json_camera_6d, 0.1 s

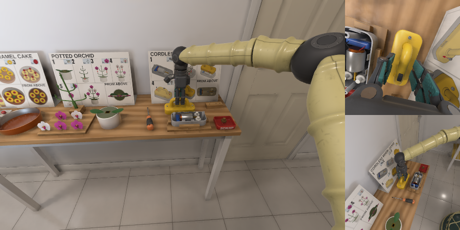R 39 -88 832, -1 79 61, -6 -61 79, 48. Camera 515, 0 -79 -61
{"arm": {"position": [0.039, -0.088, 0.832], "rotation": [-0.998, 0.028, -0.048, -0.055, -0.613, 0.788], "gripper": 0.048}}

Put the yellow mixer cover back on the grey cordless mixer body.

{"arm": {"position": [0.038, -0.089, 0.832], "rotation": [-0.998, 0.031, -0.051, -0.059, -0.613, 0.788], "gripper": 0.048}}
